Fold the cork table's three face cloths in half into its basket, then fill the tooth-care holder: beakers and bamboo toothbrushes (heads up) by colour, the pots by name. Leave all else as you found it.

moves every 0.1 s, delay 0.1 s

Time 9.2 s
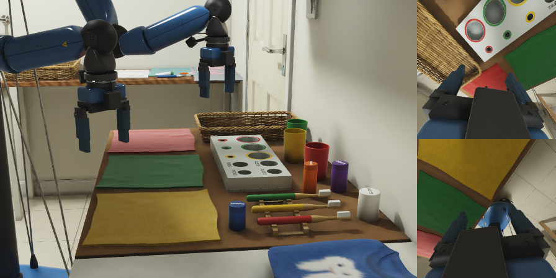C517 R444589522500600500433500426094e368537545 L506577613500600500433500426094e431542630

hold
B501499502
B505495507
B510490514
B515485521
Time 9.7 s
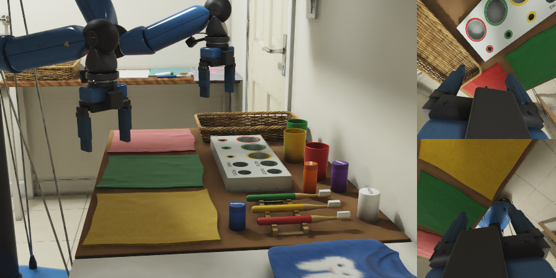C517 R445588522500600500434500425094e368537544 L506577614500600500434500425094e431542630

B520481527
B525478532
B528475537
B531472542
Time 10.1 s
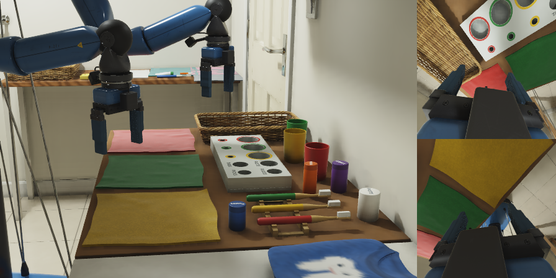C517 R454589518500600500441500419094e375537535 L506577615500600500441500419094e431542625

B533470545
B534468547
B535467548
B536468548
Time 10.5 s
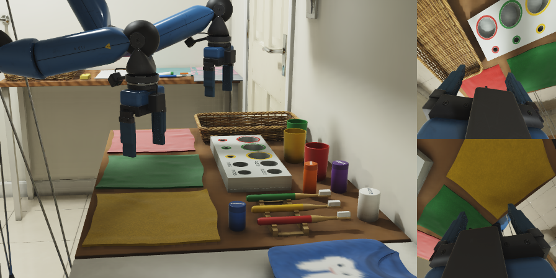C517 R469589515500600500453500412094e387537520 L507577618500600500453500412094e431542617

B535469547
B533470545
B531471542
B528474538
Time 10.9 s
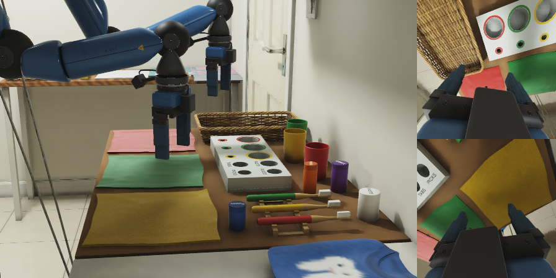C517 R484589513500600500466500406094e403537507 L507577620500600500466500406094e431542609

B524478533
B520482528
B515485522
B511489515
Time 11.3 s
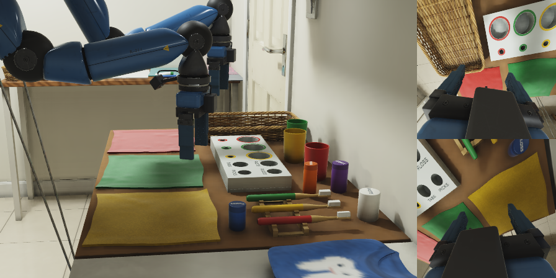C517 R494589513500600500475500403094e415537499 L507577622500600500475500403094e433542604

R499499501 B506495507
hold
hold
hold
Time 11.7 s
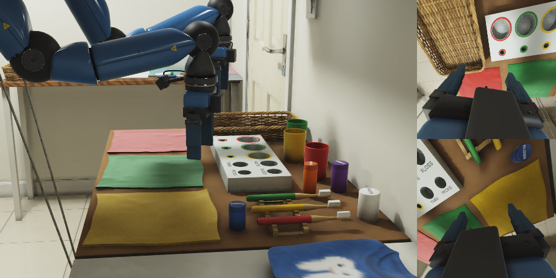C517 R497589514500600500477500403094e419537497 L507578623500600500477500403094e434542602

hold
L500499499
hold
hold
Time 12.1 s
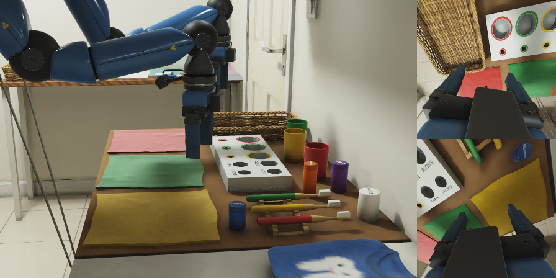C517 R496589514500600500477500403094e418537497 L507577623500600500477500403094e434542602

hold
hold
R498499497500502500500 L498500496500501500500
R497500494500503500500 L496501490500503500500
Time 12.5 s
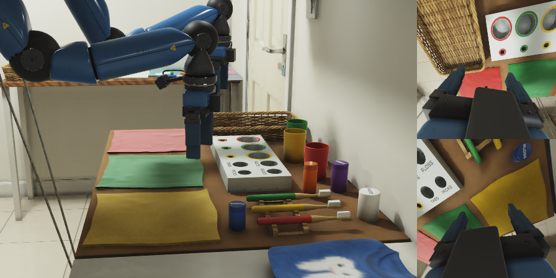C517 R496589514500600500477500403094e418537497 L507577623500600500477500403094e434542602

R495500489500505500500 L493501482500505500500
R493500485500508500497 L491502476500507500497
R491500482500511500500 L489503470500510500500
R490501480500512500496 L487504466500511500496
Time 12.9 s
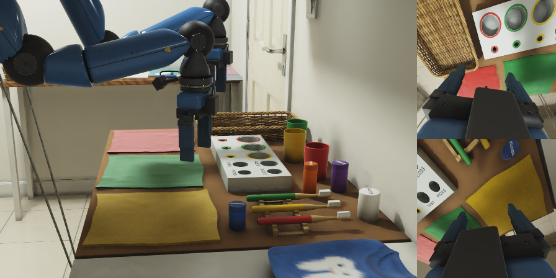C517 R494589508500600500467500406094e416538495 L504578614500600500468500405094e430543599

R490502480500512500500 L487505465500511500500
R491502480500512500500 L487505465500511500500
R491502481500513500500 L487506465499512500500
R491503481500513500497 L487506464499512500497
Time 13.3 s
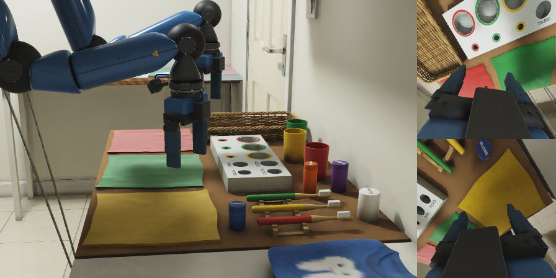C517 R490589499500600500450500413090e411541491 L498580598500600501452501412090e423546594

R491503481500513500500 L487506464500512500500
R491503482499513500500 L487507465500512500500
R491504483499513500500 L487507465499512500500
R492504484500513500497 L487507465499512500497
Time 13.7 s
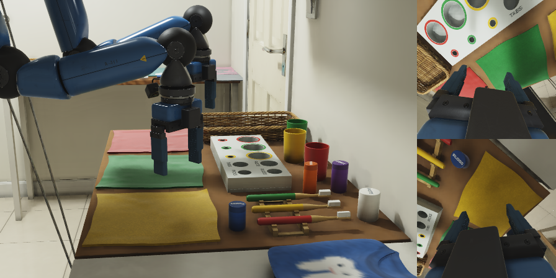C517 R486591491500600500433500425087e407543489 L493584583500600501437501423087e417548590

R492504485500514500500 L487508465500512500500
R492504485500514500500 L487509465500512501500
R493505486500514500500 L487509466499513501500
R493505488500514500497 L488508466499513500497
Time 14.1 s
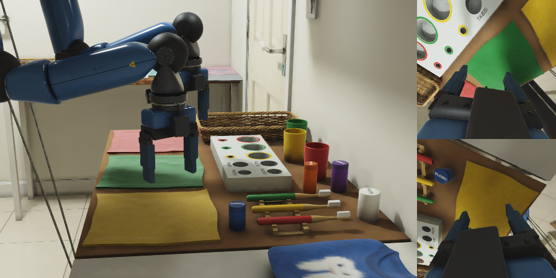C517 R482593484500600500419500441084e403545487 L487587567500600501423500436084e413549588

R493505489500514500500 L487509465499513500500
R493505489500514500497 L487510465499513500497
R494505491500512500500 L487510466500512500500
R494506492500510500500 L487509466500511500500
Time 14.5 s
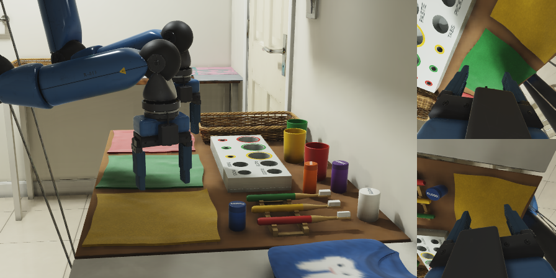C517 R479595480500600500408500460078e400546485 L481592552500600500412500453078e411549586

R495506493500508500500 L488509465499509500500
R495505493500507500495 L488509465499508500495
R495506494500506500500 L488509465499509500500
R495507494500506500497 L487510466500509500497
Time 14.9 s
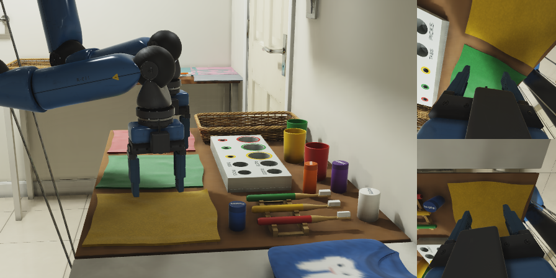C517 R477598476500600500404500472073e397546484 L475596534500600500405500467073e411548581

R495509494499507500500 L487512466500509500500
R495511495499507500496 L488514468499510500496
R496515496500508500500 L491518474499511500500
R498520497500509500500 L493524481500511500500
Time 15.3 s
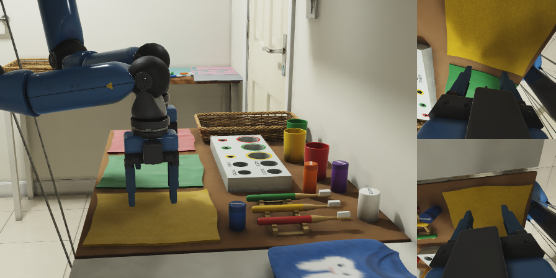C517 R475603474500600500402500482066e396547484 L471602522500600500402500480066e413548577

R499524499 L497526490499507500500
R500524500 L499525497499502500500
R500519500 L500519501
R499512500 L500512501
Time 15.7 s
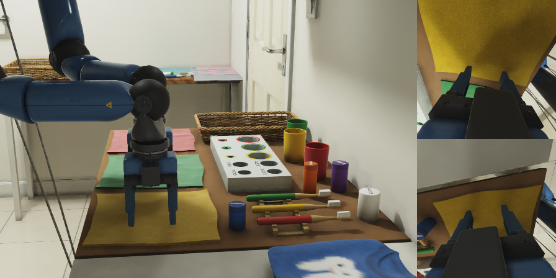C517 R475613473500600500401500488066e396547484 L469613518500600500401500488066e414547575

R499506500 L500506500
hold
hold
hold
L499500501
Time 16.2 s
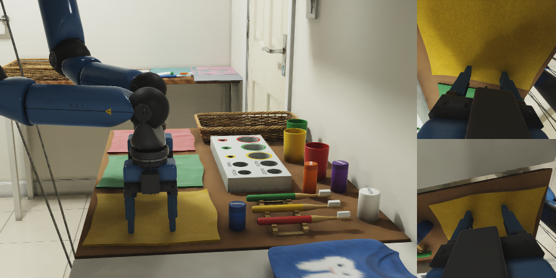C517 R475615473500600500401500488066e396547484 L469615518500600500401500488066e414547575

R500501500 L499502501
L500503500
R500501500 L500503500
R500501500 L500502500
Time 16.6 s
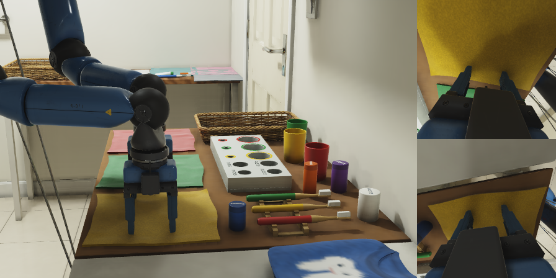C517 R475616473500600500401500488066e396547484 L469616518500600500401500488066e414547575

R500501500 L500502500
L500502500
R500501500
hold
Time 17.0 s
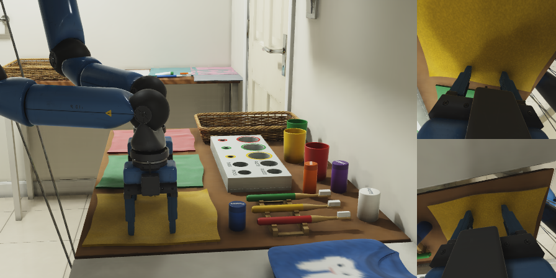C517 R475616473500600500401500488066e396547484 L469617518500600500401500488066e414547575

R500501500 L500501500
R500501500 L500502500
R500501500
R500501500500500500493 L500501500500500500490
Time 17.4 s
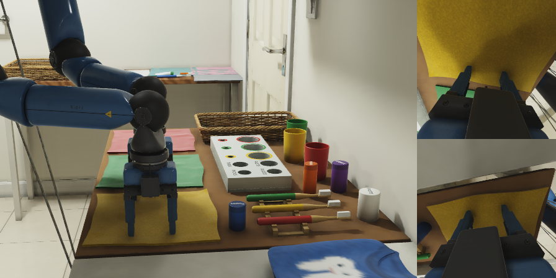C517 R475617473500600500401500488066e396547484 L469617518500600500401500488066e414547575

L500502500500500500490
L500502500500500500490
R500501500500500500490
R500502500
hold
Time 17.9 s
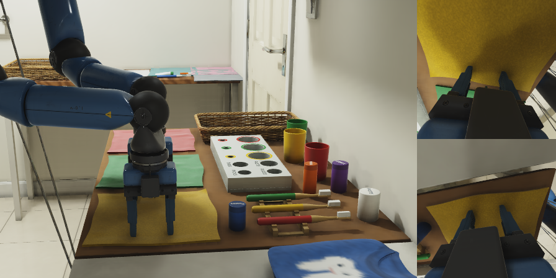C517 R475617473500600500401500488056e396547484 L469617518500600500401500488057e414547575

R500502500500500500493 L500502500500500500492
hold
hold
hold
hold
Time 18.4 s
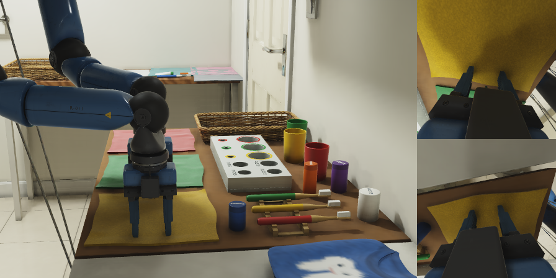C517 R475617473500600499401500488050e396547484 L469617518500600500401500488057e414547575

R500502500
hold
R500503500 L500502500500500500504
hold
R500502500
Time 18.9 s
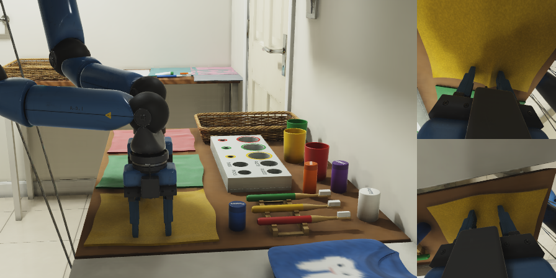C517 R475617473500600499401500488050e396547484 L469617518500600500401500488050e414547575

R500502500501500500490 L500502500500500500492
R500502500501500500490 L500502500500500500490
R500503500500501500490 L500502500500500500490
hold
R500502500500500500494 L500502501500500501494
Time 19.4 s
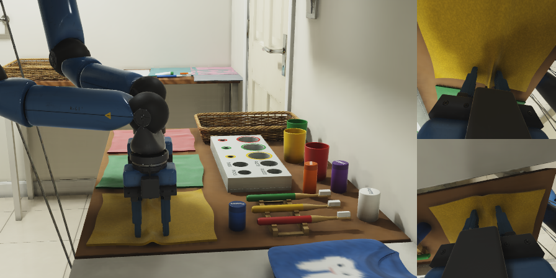C517 R475617473500600500401500488041e396547484 L469617518501600500401500488041e414547575

hold
L500503501501500500500
hold
L500502500
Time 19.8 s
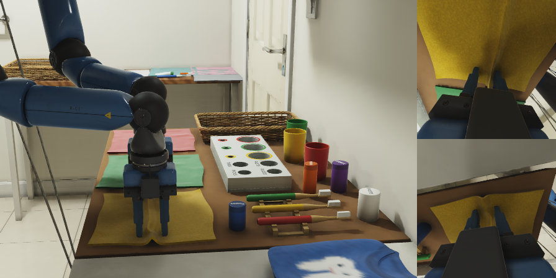C517 R475617473501600500401501488036e396547484 L469618518500600500401500488035e414547574

hold
R500502500500500501490 L500502501500500500490
R500502500500500501490 L500502501500500500490
R500503500500500500503 L500502501500500500490
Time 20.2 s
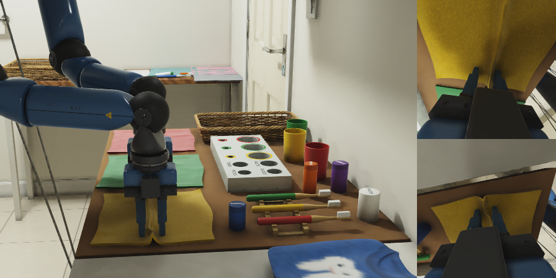C517 R475617473500600500401500488027e396547484 L469617518500600500401500488035e414547575

hold
R500502500500500500490 L500503500500500501494
R499502500500500500490
R500503500500500500490
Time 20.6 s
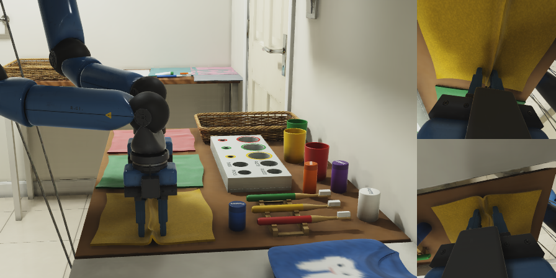C517 R475617473500600500401500488029e396547484 L469618518500600500401500488021e414547575

L500502500
hold
hold
R499502500500500501492 L500502500500500500490
L500502500500500500490
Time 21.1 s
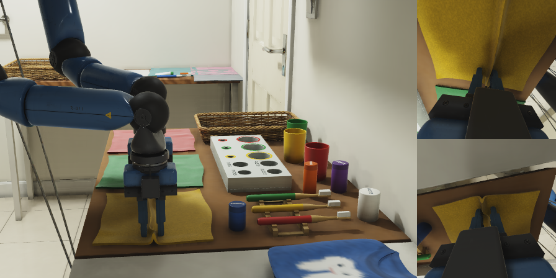C517 R475617473501600500401501488020e396547484 L469617518500600500401500488021e414547574

R500503500 L500502500500500500490
hold
R500502500501500500504
hold
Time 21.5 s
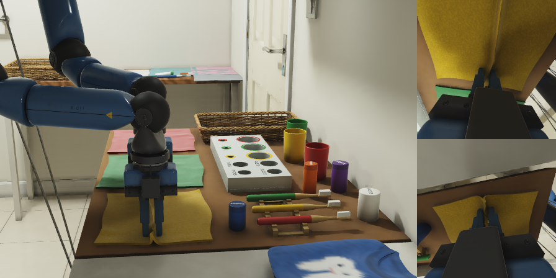C517 R475617473500600499401500488014e397547484 L469617518500600499401500488013e414547575

R500503500500500500493 L501502501500500500495
R500503500500500500493
R500502500500500500493 L501503501
hold
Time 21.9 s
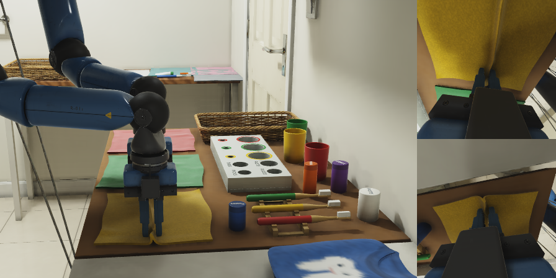C517 R475617473500600500401500488014e396547484 L469617518500600499401500488010e414547575

R500503500500500500503
hold
R500502500500500501495
hold
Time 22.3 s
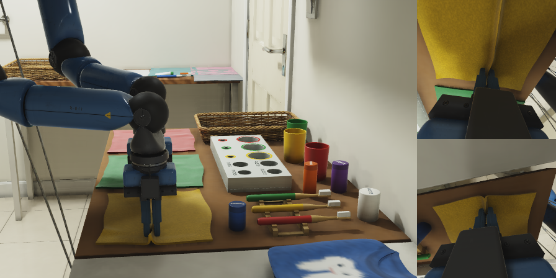C517 R475617473501600500401501488008e396547484 L469617518500600499401500488008e414547575

hold
L501502501
hold
hold
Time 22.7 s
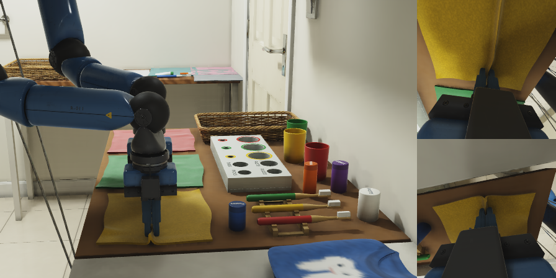C517 R475617473500600500401500488005e397547484 L469617518500600499401500488008e414547575

hold
hold
L502503501
hold
hold
L502502501
R500503500
hold
R500502500
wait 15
R500503500
hold
R500502500
hold
hold
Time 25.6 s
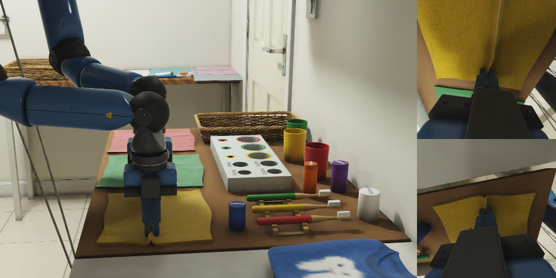C517 R475617473500600500401500488005e397547484 L469617518500600499401500488008e414547575

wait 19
R500500500500501500500 L502500501501500499500
R500497500 L503497501
R500493500 L502493500501499500500
R500488500 L501488500
R500484500 L500484500
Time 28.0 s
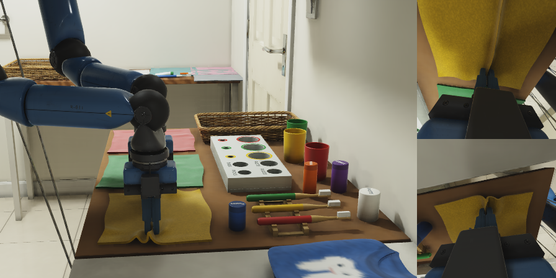C517 R475616474500600500401500489005e396547484 L470616518500600500401500488007e414547575

R499482500 L499482500
R499481500 L499481500
R500481500 L499481500
R500482500 L500482500
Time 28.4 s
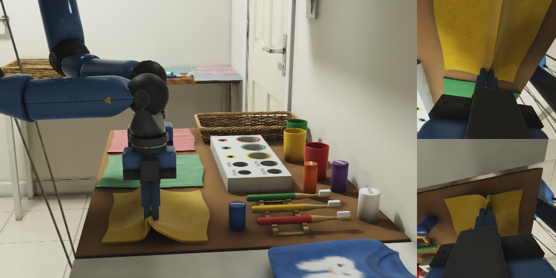C517 R475608474500600500401500489005e395547484 L470608518500600500401500488007e414547575

R501482500500500500500 L500482500500500499500
R501481500500499499500 L500481501
R500481501499499499500 L499481501499499499500
R500481502498499499500 L499481501499499499500
